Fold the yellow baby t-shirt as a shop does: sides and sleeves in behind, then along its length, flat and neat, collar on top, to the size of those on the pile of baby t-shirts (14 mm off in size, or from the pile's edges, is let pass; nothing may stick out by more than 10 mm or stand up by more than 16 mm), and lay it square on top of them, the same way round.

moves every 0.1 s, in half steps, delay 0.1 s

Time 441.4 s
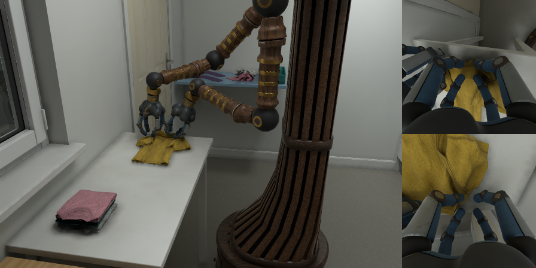C523 R436674675488599509445486582037t500471679i529500678m500529679r472500679e522593738 L465672669455588515575528559038t500529679i529500679m500471679r471500679e568623583

R513500516507500495500 L499500522510500498500
R509500521508500497500 L503500522508500499500
R508498525510500498500 L506500523508500499500
R508498523510500498500e493490507 L504498524510500498500
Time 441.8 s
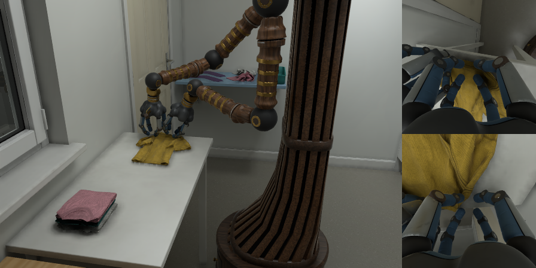C523 R439674679492599515444484581038t500471679i529500678m500529679r472500679e521592738 L464673674456588520576524561038t500529679i529500679m500471679r471500679e566623584

R507500521 L504498524
R507500521 L505500521
R507500519 L505502517
R504502514 L506504511
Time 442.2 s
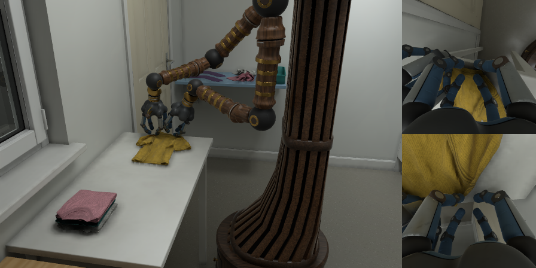C523 R440674684493598519444480581038t500471679i529500678m500529679r472500679e522591741 L465673679457587524576520562038t500529679i529500679m500471679r471500679e564622585

R503504508 L505504507
R502506502 L503504504
R502504500 L500504500
R502502498
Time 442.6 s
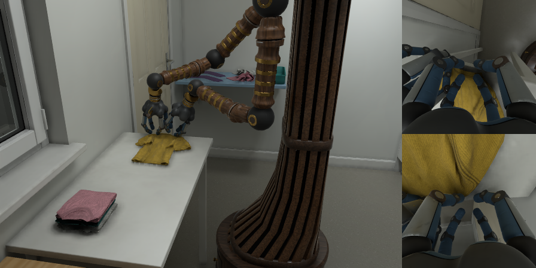C523 R441675687493598519444481581037t500471679i529500678m500529679r472500679e523592742 L466674681457587524576521562038t500529679i529500679m500471679r471500679e563622586

L502500498
hold
R502500500
Lr499500501
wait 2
R500494502496500501500 L505492491502500500500
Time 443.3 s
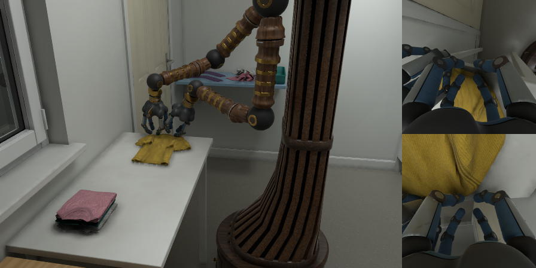C523 R441676687493598519444481581037t500472679i529500678m500529679r472500679e523592742 L466674681457587524576520562038t500529679i529500679m500471679r472500679e564622586

R499486504490500502500t500498500 L507486481502500498500
R499484506486500500500 L510480474503500495500
R499484506486500500500t500500501 L510478472503500495500
R500486502484500502500t500501500e515500518 L507476470503500493500
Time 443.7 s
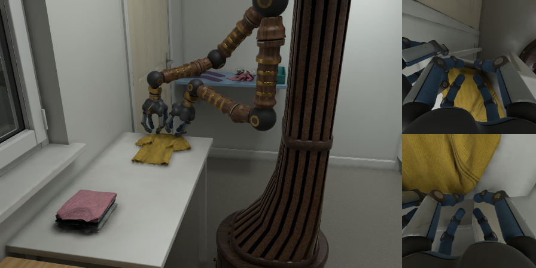C523 R440674687493599512444486582038t500470679i529500678m500529679r472500679e526592744 L467672678459587525576518562038t500529679i529500679m500471679r471500679e566623584

R500490502484500502500t500501500 L507476468503500493500
R500492502482500503500 L507476467503498493500
R502492500482500503500 L505476465503498493500
R504492499480500501500 L503476465505500491500
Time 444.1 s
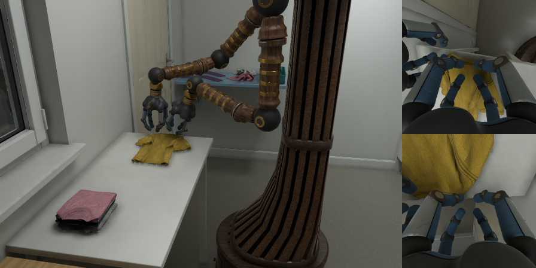C523 R440672688491600500444495583038t500471679i529500678m500529679r472500679e531593748 L468667672463589527577513563038t500529679i529500679m500471679r471500679e570622582

R506492499480500501500 L501476465505500491500
R506492497480500503500 L497476466505498491500
R506494497478500503500 L493476469505498491500
R506496497478500503500e530512509 L491478469505500491500
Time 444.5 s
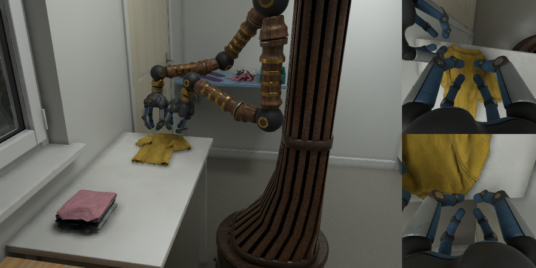C523 R440670687490598485444507583038t500471679i529500678m500529679r472500679e537596751 L468662664468590530577506564038t500529679i529500679m500471679r471500679e571622581

R506494497478500503500 L487480470505500491500
R507494495478500503500 L481482473504498489500
R509496494478500501500 L478484475504498489500
R509496494478498501500 L474488476504500489500
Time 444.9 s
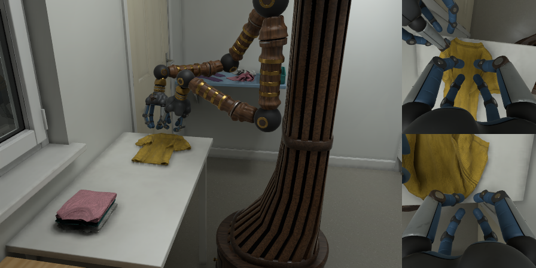C523 R441669686487594469444519581038t500471679i529500678m500529679r472500679e545600752 L466657658474591534577498564038t500529679i529500679m500471679r471500679e569622581

R511498494476498504500 L470490478505500491500
R515498492476500502500 L467490483505500491500
R519498489476498502500e529514493 L463492486505498491500
R520500487474498502500e529514493 L460496488504498489500
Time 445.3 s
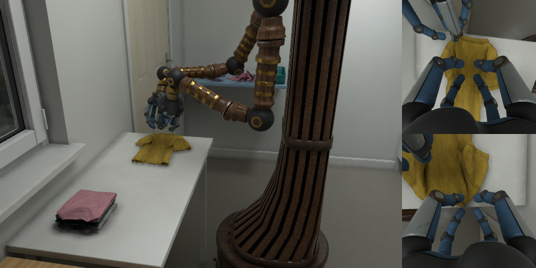C523 R444669684486587453443532576038t500471679i529500678m500529679r472500679e552604750 L459655654481591537576490564038t500529679i529500679m500471679r471500679e562622583

R524500486474498502500 L456498491505500491500
R526500486474498502500 L454500493505500491500
R526500484476498502500 L453502495505498491500
R524500484478498501500 L451502498505498491500
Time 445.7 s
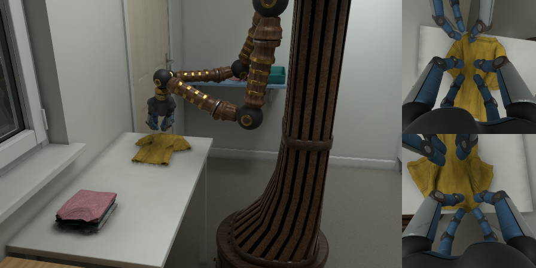C523 R448668681485576437441545567038t500471679i529500678m500529679r472500679e560608748 L450655653487591540575482564038t500529679i529500679m500471679r471500679e551622586

R522502486480498501500 L451504500505500491500
R519502489484498502500 L450506502505500493500
R515502492488498502500 L450506504505498493500
R513502492490500502500 L452508506503498495500
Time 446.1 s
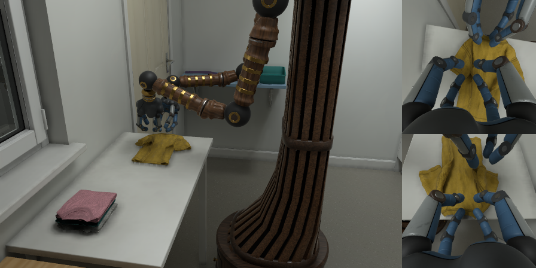C523 R452668678485565426440553559038t500471679i529500678m500529679r472500679e566611743 L439656653493590543573475564038t500529679i529500679m500471679r471500679e539619589

R511502494490500502500 L454508505503500495500
R511502494492500501500 L458508505503500495500
R509502494494500501500 L460506506503498495500
R509502494496498501500 L464506506503498495500
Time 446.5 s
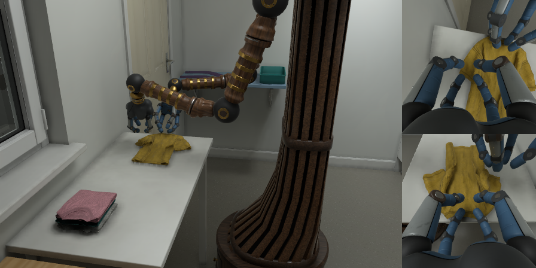C523 R455669676484560421439557555038t500471679i529500678m500529679r472500679e569613740 L428658655498589546571469563038t500529679i529500679m500471679r471500679e528616591

R508502497496500501500 L470504505
L484502501
L498500498
hold
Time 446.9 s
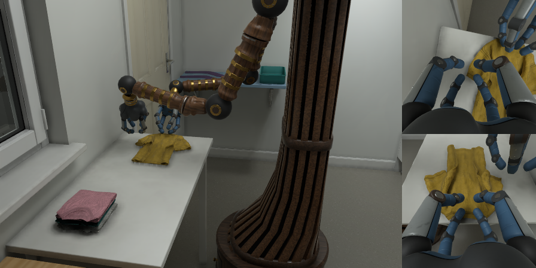C523 R456670676484557420439558554038t500471679i529500678m500529679r472500679e571614738 L422660656500588547570467563038t500529679i529500679m500471679r471500679e521613592

L502498500500500500500
hold
R502500500 L502500500
R506500499 L504504497
